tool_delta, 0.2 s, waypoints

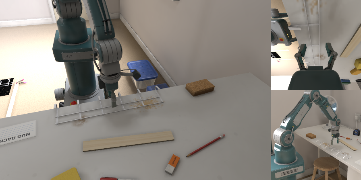R -72 476 522, 1 100 1, 29 0 -96, 53. Camera 534, 2 63 77, 100 -3 0

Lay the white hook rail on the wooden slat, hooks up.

R500500502500500500500
